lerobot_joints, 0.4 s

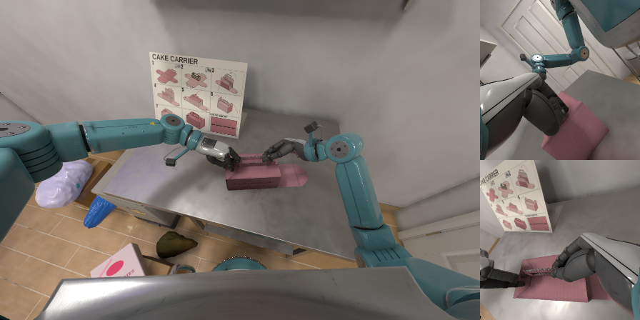R joints 18 17 -8 117 49 -83 65, 459 -98 117, -13 86 -49, 88 -12 -46, 0, tips 13 37 125, 20 50 123, 5 56 123. L joints 84 33 -105 83 -20 47 79, 431 12 96, -14 -48 -86, 24 83 -50, 0, tips 21 -43 81, 18 -42 122, 6 -44 75. Torso joints 298. Base. Head -2 54. Camera 144 -2 543, 58 -2 -81, -3 -100 0
{"right_j1.pos": 18.0, "right_j2.pos": 17.0, "right_j3.pos": -8.0, "right_j4.pos": 117.2, "right_j5.pos": 49.3, "right_j6.pos": -82.7, "right_j7.pos": 64.6, "right_grip.pos": 0, "right_thumb_x.pos": 13.1, "right_thumb_y.pos": 37.3, "right_thumb_z.pos": 125.2, "right_index_x.pos": 19.5, "right_index_y.pos": 49.6, "right_index_z.pos": 122.8, "right_middle_x.pos": 5.0, "right_middle_y.pos": 55.6, "right_middle_z.pos": 123.2, "left_j1.pos": 83.8, "left_j2.pos": 32.5, "left_j3.pos": -104.7, "left_j4.pos": 83.5, "left_j5.pos": -20.4, "left_j6.pos": 47.3, "left_j7.pos": 79.1, "left_grip.pos": 0, "left_thumb_x.pos": 20.7, "left_thumb_y.pos": -42.7, "left_thumb_z.pos": 80.7, "left_index_x.pos": 18.1, "left_index_y.pos": -42.2, "left_index_z.pos": 122.4, "left_middle_x.pos": 6.1, "left_middle_y.pos": -43.9, "left_middle_z.pos": 74.8, "t1.pos": 297.7, "forward.pos": 0.0, "left.pos": 0.0, "turn_left.pos": 0.0, "pan.pos": -1.7, "tilt.pos": 54.4}

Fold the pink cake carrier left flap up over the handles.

{"right_j1.pos": 11.5, "right_j2.pos": 17.6, "right_j3.pos": -7.1, "right_j4.pos": 120.9, "right_j5.pos": 48.9, "right_j6.pos": -71.2, "right_j7.pos": 53.5, "right_grip.pos": 0, "right_thumb_x.pos": 23.1, "right_thumb_y.pos": 64.2, "right_thumb_z.pos": 114.3, "right_index_x.pos": 20.5, "right_index_y.pos": 43.2, "right_index_z.pos": 118.8, "right_middle_x.pos": 4.9, "right_middle_y.pos": 41.7, "right_middle_z.pos": 115.7, "left_j1.pos": 83.3, "left_j2.pos": 32.3, "left_j3.pos": -104.7, "left_j4.pos": 83.2, "left_j5.pos": -20.5, "left_j6.pos": 47.3, "left_j7.pos": 78.7, "left_grip.pos": 0, "left_thumb_x.pos": 21.1, "left_thumb_y.pos": -44.9, "left_thumb_z.pos": 80.2, "left_index_x.pos": 14.1, "left_index_y.pos": -46.0, "left_index_z.pos": 122.5, "left_middle_x.pos": 6.2, "left_middle_y.pos": -44.1, "left_middle_z.pos": 74.9, "t1.pos": 297.4, "forward.pos": -0.1, "left.pos": -0.2, "turn_left.pos": 0.0, "pan.pos": -1.8, "tilt.pos": 54.4}
